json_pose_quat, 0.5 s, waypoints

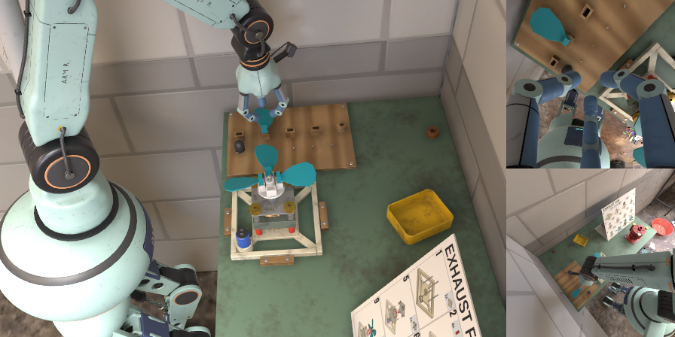R 376 107 155, 5 8 -100, -10 -99 -8, 27, tips 0 -21 147, 18 10 146, -19 11 146. Base. Camera 215 -779 1035, 8 64 -77, 96 -25 -10
{"arm": {"position": [0.376, 0.107, 0.155], "rotation": [0.041, -0.998, 0.052, -0.021], "gripper": 0.027, "thumb": [0.000, -0.021, 0.147], "index": [0.018, 0.010, 0.146], "middle": [-0.019, 0.011, 0.146]}, "base": [0.000, 0.000, 0.000]}

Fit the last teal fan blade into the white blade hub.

{"arm": {"position": [0.382, 0.176, 0.074], "rotation": [0.077, -0.989, 0.126, -0.014], "index": [0.019, 0.010, 0.146], "middle": [-0.018, 0.012, 0.146]}}
